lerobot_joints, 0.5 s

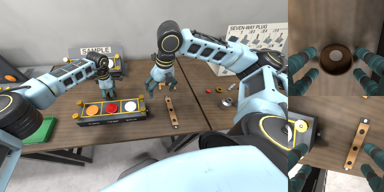R joints 80 64 -67 128 95 -104 156, 373 -220 161, 0 0 -100, -4 -100 0, 79, tips 19 -48 131, 19 48 131, -19 48 131, -19 -48 131. L joints 86 0 -98 52 -89 81 -145, 551 -14 30, 0 0 -100, -95 30 0, 55, tips 19 36 131, 19 -36 131, -19 -35 131, -19 36 131. Torso joints 683. Base. Camera 122 -32 525, 54 -24 -80, -41 -91 0
{"right_j1.pos": 79.7, "right_j2.pos": 63.9, "right_j3.pos": -66.6, "right_j4.pos": 128.0, "right_j5.pos": 95.1, "right_j6.pos": -103.7, "right_j7.pos": 155.8, "right_grip.pos": 71, "right_thumb_x.pos": 18.6, "right_thumb_y.pos": -47.9, "right_thumb_z.pos": 131.2, "right_index_x.pos": 18.6, "right_index_y.pos": 47.7, "right_index_z.pos": 130.8, "right_middle_x.pos": -18.6, "right_middle_y.pos": 47.6, "right_middle_z.pos": 131.2, "right_ring_x.pos": -18.6, "right_ring_y.pos": -47.8, "right_ring_z.pos": 131.2, "left_j1.pos": 85.7, "left_j2.pos": 0.2, "left_j3.pos": -97.6, "left_j4.pos": 52.3, "left_j5.pos": -88.6, "left_j6.pos": 81.1, "left_j7.pos": -145.2, "left_grip.pos": 50, "left_thumb_x.pos": 18.9, "left_thumb_y.pos": 35.9, "left_thumb_z.pos": 131.0, "left_index_x.pos": 18.6, "left_index_y.pos": -35.7, "left_index_z.pos": 131.2, "left_middle_x.pos": -18.6, "left_middle_y.pos": -35.4, "left_middle_z.pos": 130.8, "left_ring_x.pos": -18.6, "left_ring_y.pos": 35.8, "left_ring_z.pos": 131.3, "t1.pos": 683.4, "forward.pos": 0.0, "left.pos": 0.0, "turn_left.pos": 0.0}

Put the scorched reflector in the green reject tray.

{"right_j1.pos": 79.7, "right_j2.pos": 63.9, "right_j3.pos": -66.6, "right_j4.pos": 128.0, "right_j5.pos": 95.1, "right_j6.pos": -103.7, "right_j7.pos": 155.8, "right_grip.pos": 72, "right_thumb_x.pos": 18.6, "right_thumb_y.pos": -48.1, "right_thumb_z.pos": 131.2, "right_index_x.pos": 18.6, "right_index_y.pos": 48.1, "right_index_z.pos": 130.8, "right_middle_x.pos": -18.6, "right_middle_y.pos": 47.7, "right_middle_z.pos": 131.1, "right_ring_x.pos": -18.6, "right_ring_y.pos": -48.1, "right_ring_z.pos": 131.2, "left_j1.pos": 85.4, "left_j2.pos": -0.1, "left_j3.pos": -97.8, "left_j4.pos": 51.8, "left_j5.pos": -88.7, "left_j6.pos": 80.8, "left_j7.pos": -145.4, "left_grip.pos": 21, "left_thumb_x.pos": 19.0, "left_thumb_y.pos": 21.6, "left_thumb_z.pos": 129.7, "left_index_x.pos": 18.6, "left_index_y.pos": -17.4, "left_index_z.pos": 129.0, "left_middle_x.pos": -18.6, "left_middle_y.pos": -18.1, "left_middle_z.pos": 129.1, "left_ring_x.pos": -18.6, "left_ring_y.pos": 18.0, "left_ring_z.pos": 129.0, "t1.pos": 683.4, "forward.pos": -0.1, "left.pos": 0.0, "turn_left.pos": 0.0}
